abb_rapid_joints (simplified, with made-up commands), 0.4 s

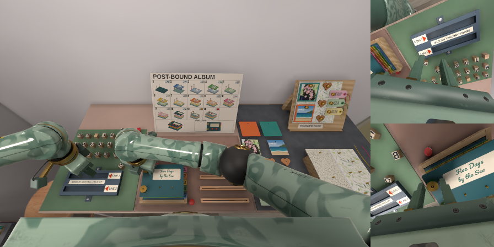R joints 46 -16 -82 68 76 -110 131, 306 153 888, 0 0 -100, -25 -97 0, 34. L joints 37 76 -67 127 86 -87 -135, 288 342 941, -1 1 -100, 54 84 0, 34. Torso joints 446. Base. Head 0 54. Camera 107 0 1473, 58 0 -81, 0 -100 0
T_ROB_R: MoveAbsJ [46.0,-15.8,-82.2,68.5,76.3,-110.2,130.7], v10, fine, tool0;
T_ROB_R: g_MoveTo 33.6;
T_ROB_L: MoveAbsJ [37.4,76.3,-67.4,126.6,86.2,-86.9,-135.0], v10, fine, tool0;
T_ROB_L: g_MoveTo 34.4;
Set_torso [445.6];
Set_base [0.0,0.0,0.0];
Set_head [0.0,54.3];

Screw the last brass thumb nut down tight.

T_ROB_R: MoveAbsJ [48.9,-15.5,-85.6,68.3,79.1,-107.6,80.6], v40, fine, tool0;
Set_head [0.1,54.3];
